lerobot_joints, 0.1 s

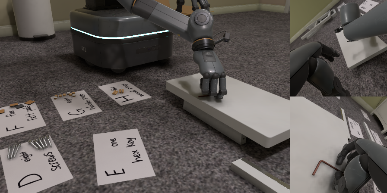R joints 47 7 -49 35 3 -55 81, 712 -127 75, 0 0 -100, 88 -48 0, 5, tips 17 31 108, 25 61 109, 6 44 75, -13 40 67. L joints 22 32 -58 130 1 -98 69, 438 33 262, 0 0 -100, -100 0 0, 96, tips 17 13 122, 29 -106 123, 6 -107 125, -18 -107 121. Torso joints 25. Camera 1165 -703 403, -73 54 -42, 59 80 -1
{"right_j1.pos": 46.6, "right_j2.pos": 6.8, "right_j3.pos": -49.0, "right_j4.pos": 35.4, "right_j5.pos": 3.5, "right_j6.pos": -54.7, "right_j7.pos": 80.8, "right_grip.pos": 5, "right_thumb_x.pos": 17.2, "right_thumb_y.pos": 31.0, "right_thumb_z.pos": 107.8, "right_index_x.pos": 25.2, "right_index_y.pos": 61.1, "right_index_z.pos": 109.0, "right_middle_x.pos": 5.6, "right_middle_y.pos": 43.8, "right_middle_z.pos": 74.9, "right_ring_x.pos": -13.1, "right_ring_y.pos": 40.4, "right_ring_z.pos": 66.9, "left_j1.pos": 21.5, "left_j2.pos": 31.7, "left_j3.pos": -57.7, "left_j4.pos": 130.2, "left_j5.pos": 0.6, "left_j6.pos": -97.5, "left_j7.pos": 68.6, "left_grip.pos": 100, "left_thumb_x.pos": 16.9, "left_thumb_y.pos": 12.6, "left_thumb_z.pos": 122.0, "left_index_x.pos": 29.1, "left_index_y.pos": -106.0, "left_index_z.pos": 123.5, "left_middle_x.pos": 5.6, "left_middle_y.pos": -106.9, "left_middle_z.pos": 124.6, "left_ring_x.pos": -18.0, "left_ring_y.pos": -107.0, "left_ring_z.pos": 121.0, "t1.pos": 25.0}

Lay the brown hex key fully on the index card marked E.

{"right_j1.pos": 46.8, "right_j2.pos": 6.5, "right_j3.pos": -49.2, "right_j4.pos": 34.4, "right_j5.pos": 3.5, "right_j6.pos": -54.0, "right_j7.pos": 81.0, "right_grip.pos": 5, "right_thumb_x.pos": 17.1, "right_thumb_y.pos": 30.7, "right_thumb_z.pos": 108.0, "right_index_x.pos": 24.9, "right_index_y.pos": 61.3, "right_index_z.pos": 109.1, "right_middle_x.pos": 5.6, "right_middle_y.pos": 43.8, "right_middle_z.pos": 75.0, "right_ring_x.pos": -13.1, "right_ring_y.pos": 40.8, "right_ring_z.pos": 66.7, "left_j1.pos": 21.6, "left_j2.pos": 31.7, "left_j3.pos": -57.7, "left_j4.pos": 130.1, "left_j5.pos": 0.6, "left_j6.pos": -97.5, "left_j7.pos": 68.6, "left_grip.pos": 100, "left_thumb_x.pos": 16.9, "left_thumb_y.pos": 12.6, "left_thumb_z.pos": 122.0, "left_index_x.pos": 29.1, "left_index_y.pos": -106.0, "left_index_z.pos": 123.5, "left_middle_x.pos": 5.6, "left_middle_y.pos": -106.9, "left_middle_z.pos": 124.6, "left_ring_x.pos": -18.0, "left_ring_y.pos": -107.0, "left_ring_z.pos": 121.0, "t1.pos": 24.9}
